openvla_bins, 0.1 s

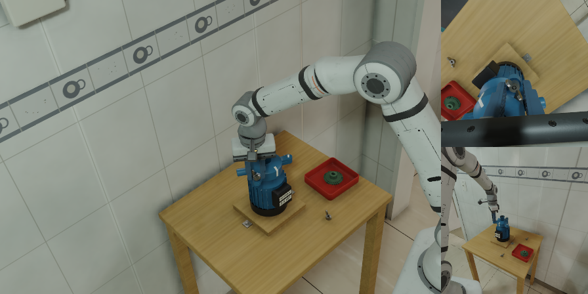R 97 74 1426, 11 75 65, -99 11 4, 25. Base. Camera 1210, -11 -75 -65

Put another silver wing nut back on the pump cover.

128 121 124 128 128 128 57 128 128 128
